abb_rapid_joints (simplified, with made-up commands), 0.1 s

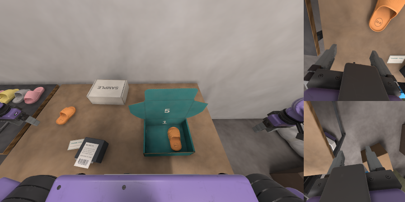R joints 128 114 61 104 -59 -124 34, 331 -590 151, -1 0 -100, 3 -100 0, 58. L joints 149 90 24 62 -55 -100 1, 379 718 130, 0 0 -100, -3 -100 0, 92. Torso joints 745. Base. Head 0 53. Camera 124 0 673, 61 0 -80, 0 -100 0
T_ROB_R: MoveAbsJ [127.9,113.5,60.6,103.8,-59.4,-123.5,34.3], v10, fine, tool0;
T_ROB_R: g_MoveTo 58.3;
T_ROB_L: MoveAbsJ [148.6,90.1,23.7,62.2,-55.4,-100.2,1.3], v10, fine, tool0;
T_ROB_L: g_MoveTo 91.8;
Set_torso [744.9];
Set_base [0.0,0.0,0.0];
Set_head [-0.1,52.8];

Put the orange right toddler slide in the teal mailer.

T_ROB_R: MoveAbsJ [127.9,113.7,60.7,103.9,-59.4,-123.6,34.4], v400, fine, tool0;
T_ROB_L: MoveAbsJ [148.7,90.2,23.8,62.2,-55.5,-100.3,1.2], v500, fine, tool0;
Set_base [0.0,0.0,-5.9];
